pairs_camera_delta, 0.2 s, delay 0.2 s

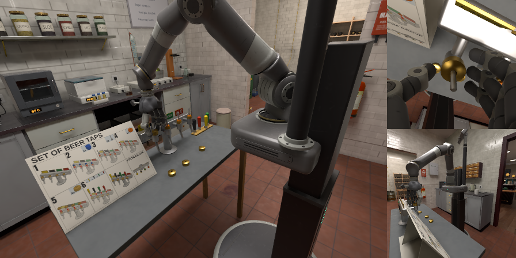R -201 3 927, 6 91 42, 35 -41 84, 48, tips 0 -37 176, 30 35 178, 0 35 178, -30 35 178. Base. Camera 1392, -6 -91 -42

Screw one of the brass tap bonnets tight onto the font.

position x=+2 y=-1 z=+0 rotation rx=-3.2 ry=-46.0 rz=-21.0 grip=-1 thumb thumb_x=+0 thumb_y=+0 thumb_z=+0 index index_x=+0 index_y=+0 index_z=+0 middle middle_x=+0 middle_y=+1 middle_z=+0 ring ring_x=+0 ring_y=+0 ring_z=+0 | base forward=+0 left=+0 turn_left=+0.0
